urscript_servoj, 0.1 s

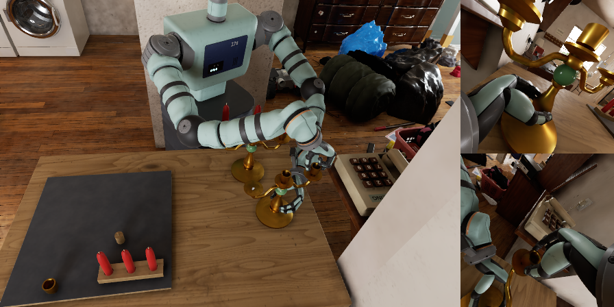R joints 73 28 -31 74 92 -94 20, 614 -51 189, 2 1 -100, 62 79 2, 20, tips 10 16 105, 16 60 106, 5 38 58. L joints 69 18 -79 57 31 12 114, 585 -137 51, -14 -95 -26, -99 15 1, 32, tips 13 -15 105, 18 -59 105, 4 -60 105. Torso joints 257. Base. Camera 884 -623 790, -53 47 -71, 61 79 7
servoj([1.2656, 0.4915, -0.5362, 1.2861, 1.5971, -1.6491, 0.3497]) # right
rq_move(191) # right
set_thumb([0.010, 0.016, 0.105]) # right
set_index([0.016, 0.060, 0.106]) # right
set_middle([0.005, 0.038, 0.058]) # right
servoj([1.2032, 0.3202, -1.3733, 0.9899, 0.5342, 0.2097, 1.9897]) # left
rq_move(155) # left
set_thumb([0.013, -0.015, 0.105]) # left
set_index([0.018, -0.059, 0.105]) # left
set_middle([0.004, -0.060, 0.105]) # left
set_torso([0.257])
set_base([0.000, 0.000, 0.0000])

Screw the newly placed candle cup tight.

servoj([1.2653, 0.4913, -0.5362, 1.2852, 1.5965, -1.6487, 0.3490]) # right
rq_move(219) # right
set_thumb([-0.005, 0.023, 0.104]) # right
set_index([0.029, 0.053, 0.106]) # right
set_middle([0.005, 0.038, 0.057]) # right
rq_move(202) # left
set_thumb([0.015, -0.035, 0.100]) # left
set_index([0.017, -0.047, 0.102]) # left
set_middle([0.004, -0.052, 0.103]) # left
set_base([0.000, 0.000, 0.0001])
